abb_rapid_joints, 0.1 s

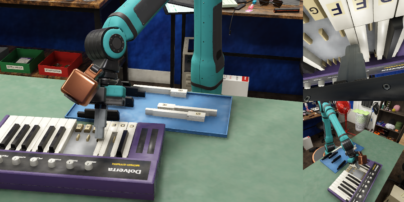R joints 14 -1 110 21 43 -39, 732 -108 55, 53 12 -84, -23 97 0, 0. Camera 1556 345 660, -82 -31 -48, -35 94 -1
MoveAbsJ [13.8,-0.9,110.3,21.3,42.6,-39.3], vmax, fine, tool0;
g_MoveTo 0.0;

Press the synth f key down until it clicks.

MoveAbsJ [13.4,-1.9,109.5,20.1,44.0,-37.2], vmax, fine, tool0;
g_MoveTo 0.3;
